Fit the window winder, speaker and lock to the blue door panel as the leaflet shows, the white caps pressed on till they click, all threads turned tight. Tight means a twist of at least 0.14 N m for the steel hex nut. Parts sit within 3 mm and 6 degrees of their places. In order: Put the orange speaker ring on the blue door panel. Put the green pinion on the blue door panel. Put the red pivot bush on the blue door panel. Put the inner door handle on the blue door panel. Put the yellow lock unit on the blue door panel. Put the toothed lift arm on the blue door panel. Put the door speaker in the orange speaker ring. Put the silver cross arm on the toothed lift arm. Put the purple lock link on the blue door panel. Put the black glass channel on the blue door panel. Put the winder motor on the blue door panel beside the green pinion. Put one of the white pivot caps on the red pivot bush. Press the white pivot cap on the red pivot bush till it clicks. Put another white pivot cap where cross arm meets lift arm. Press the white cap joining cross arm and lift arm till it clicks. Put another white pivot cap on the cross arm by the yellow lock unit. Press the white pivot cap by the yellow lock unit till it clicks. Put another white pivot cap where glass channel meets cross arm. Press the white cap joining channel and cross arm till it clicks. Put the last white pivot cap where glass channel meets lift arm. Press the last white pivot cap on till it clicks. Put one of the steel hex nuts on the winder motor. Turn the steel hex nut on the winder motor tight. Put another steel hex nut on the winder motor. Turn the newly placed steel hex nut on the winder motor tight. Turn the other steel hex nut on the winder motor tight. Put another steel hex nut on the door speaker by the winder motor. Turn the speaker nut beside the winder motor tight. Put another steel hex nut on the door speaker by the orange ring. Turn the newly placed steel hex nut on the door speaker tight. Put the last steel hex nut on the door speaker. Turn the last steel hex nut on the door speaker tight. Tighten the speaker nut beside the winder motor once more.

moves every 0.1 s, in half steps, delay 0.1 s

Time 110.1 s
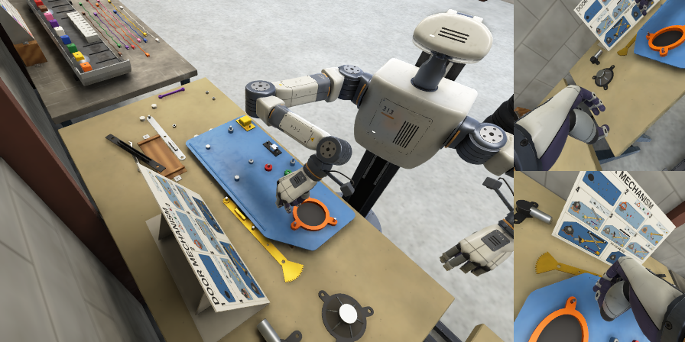C550 R534674357500600500402500478000t521544581i517548624m506544574r490540566l478539560e515632436 L637663321500600500590500543027t515474624i524433626m506433625r490460566l479461559e738637340

R460504451500572500500e546434432
R463506455500570500500e552442432
R466508458500564500500e554456436
R473514466501550502500e547472448
R480524477500534500500e533492463
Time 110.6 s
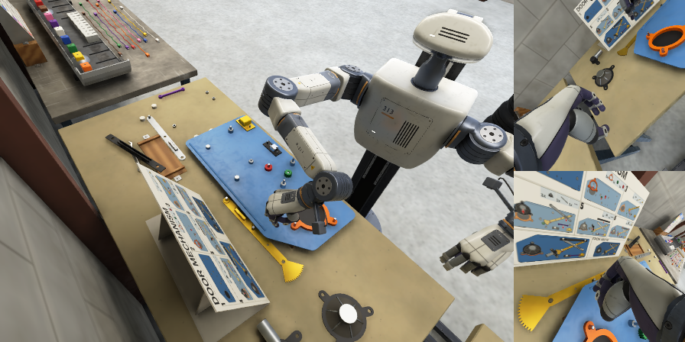C550 R527676348500600500404500527000t521544581i517548624m506544574r490540566l478539560e527620420 L637663321500600500590500543027t515474624i524433626m506433625r490460566l479461559e738637340

R488534487498520501500e518508476
R494544494498510501500
R498552499
R499554498
R500552500500500500500
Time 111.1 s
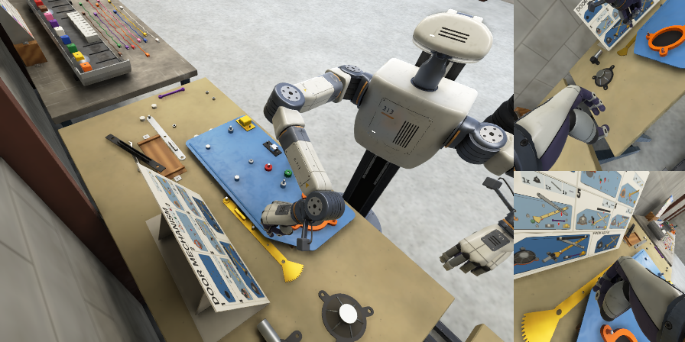C550 R525688345500600500407500537000t521544581i517548624m506544574r490540566l478539560e529625416 L637663321500600500590500543027t515474624i524433626m506433625r490460566l479461559e738637340

R500538500
R500520500
hold
hold
R499516502
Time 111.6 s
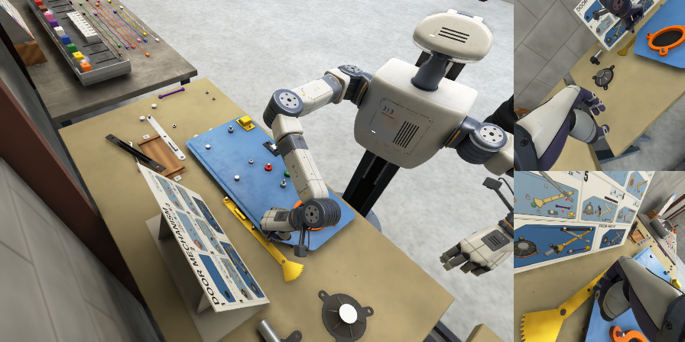C550 R525692346500600500407500537000t521544581i517548624m506544574r490540566l478539560e529628415 L637663321500600500590500543027t515474624i524433626m506433625r490460566l479461559e738637340

R495532504
R495538506
R495532504
R499524502e500506500
R498520501
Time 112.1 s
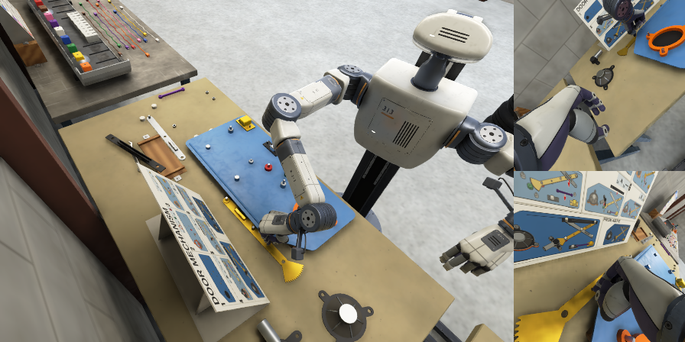C550 R524700346500600500407500537000t521544581i517548624m506544574r490540566l478539560e529631415 L637663321500600500590500543027t515474624i524433626m506433625r490460566l479461559e738637340

hold
R500506500502500499500
hold
hold
hold
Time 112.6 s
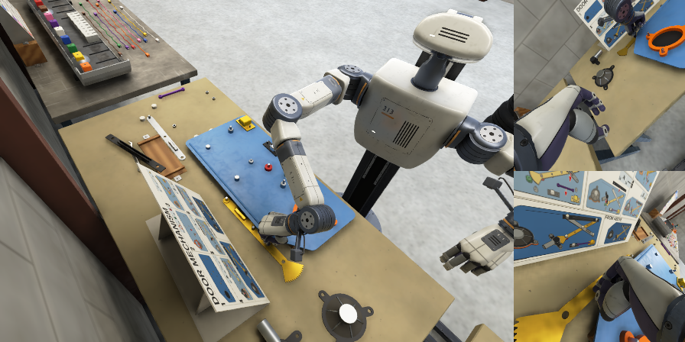C550 R524700346500600500407500537000t521544581i517547624m506544574r490540566l478539560e529631415 L637663321500600500590500543027t515474624i524433626m506433625r490460566l479461559e738637340

R501506496
R499506490
R498506480
R496506472
R495506464
R494506458
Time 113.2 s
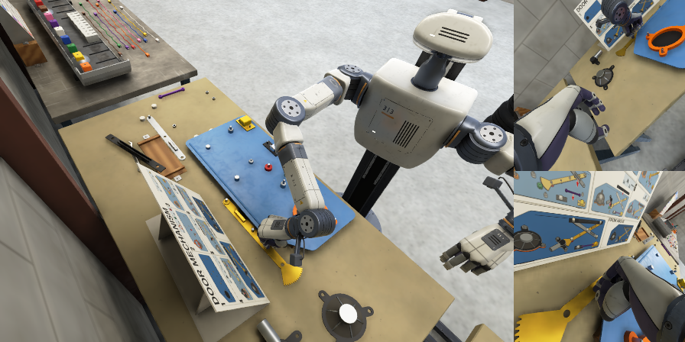C550 R523700341500600501407500537000t521544581i517548625m506544574r490540566l478539560e532633412 L637663321500600500590500543027t515474624i524433626m506433625r490460566l479461559e738637340

R493506456
R494506458
R494506460
R496506466
R497506476
